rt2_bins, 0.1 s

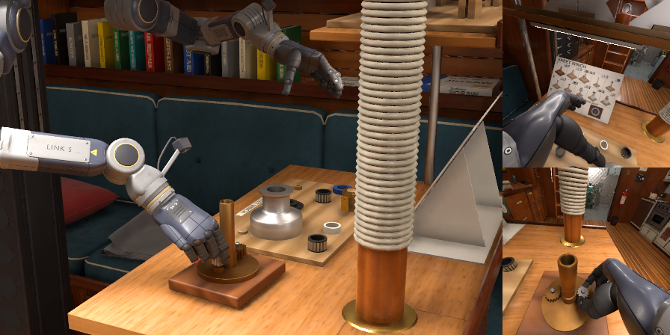R 513 -170 926, 19 44 -88, 92 -38 0, 8, tips 16 30 124, 15 62 125, 7 45 63, -10 43 56, -22 42 51. L 524 250 1155, 41 -58 -71, -82 -57 0, 96, tips 15 12 123, 21 -106 124, 4 -106 125, -13 -107 122, -28 -104 102. Base. Camera 1083 -1165 1440, -43 85 -29, 89 45 -1

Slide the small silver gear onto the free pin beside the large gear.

0 127 128 126 128 128 128 255 128 128 128 128 128 128 128 128 128 128 128 128 128 128 128 128 128 128 128 128 128 0 128 128 128 128 128 128 128 128 128 128 128 128 128 128 128 128 128 128
